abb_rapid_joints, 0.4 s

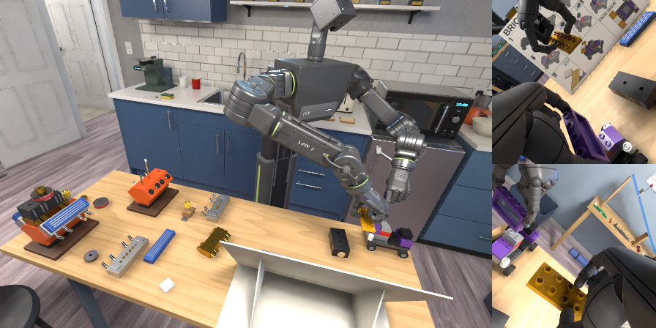R joints 99 51 -117 98 93 -32 0, 560 -181 1040, 0 0 -100, 70 71 0, 17, tips 14 19 91, 14 58 92, 5 38 53, -9 36 47, -18 35 43. L joints 53 23 -62 98 52 -68 8, 516 -19 1013, 0 0 -100, -58 81 0, 39, tips 13 -5 105, 13 -77 106, 5 -38 53, -8 -36 47, -19 -35 43. Torso joints 841. Base. Camera 839 -728 1508, -75 42 -51, 47 88 4
T_ROB_R: MoveAbsJ [98.9,50.5,-117.1,97.6,93.3,-32.2,-0.3], vmax, fine, tool0;
T_ROB_R: g_MoveTo 16.5;
T_ROB_R: Set_thumb [13.7,18.8,91.1];
T_ROB_R: Set_index [14.1,58.0,91.9];
T_ROB_R: Set_middle [5.5,37.7,52.8];
T_ROB_R: Set_ring [-8.8,35.7,47.0];
T_ROB_R: Set_little [-18.1,34.6,43.1];
T_ROB_L: MoveAbsJ [52.8,23.5,-61.6,98.3,52.4,-67.6,7.9], vmax, fine, tool0;
T_ROB_L: g_MoveTo 39.4;
T_ROB_L: Set_thumb [12.9,-5.4,104.6];
T_ROB_L: Set_index [12.7,-76.9,105.8];
T_ROB_L: Set_middle [5.2,-37.9,53.1];
T_ROB_L: Set_ring [-8.4,-36.1,46.9];
T_ROB_L: Set_little [-18.7,-35.1,42.6];
Set_torso [840.6];
Set_base [0.0,0.0,0.0];

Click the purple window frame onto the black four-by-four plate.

T_ROB_R: MoveAbsJ [98.9,50.6,-117.1,97.7,93.2,-32.2,-0.3], vmax, fine, tool0;
T_ROB_R: g_MoveTo 1.3;
T_ROB_R: Set_thumb [13.0,25.7,88.1];
T_ROB_R: Set_index [15.4,50.5,89.2];
T_ROB_R: Set_ring [-9.0,35.5,47.0];
T_ROB_R: Set_little [-17.7,34.6,43.2];
T_ROB_L: MoveAbsJ [51.8,21.4,-61.1,88.4,46.5,-63.1,11.5], vmax, fine, tool0;
T_ROB_L: g_MoveTo 24.1;
T_ROB_L: Set_thumb [13.5,-17.0,104.3];
T_ROB_L: Set_index [13.3,-65.4,106.5];
T_ROB_L: Set_middle [5.2,-37.4,53.7];
T_ROB_L: Set_ring [-8.5,-35.8,47.0];
T_ROB_L: Set_little [-18.4,-35.1,42.6];
Set_base [-0.1,0.1,0.0];
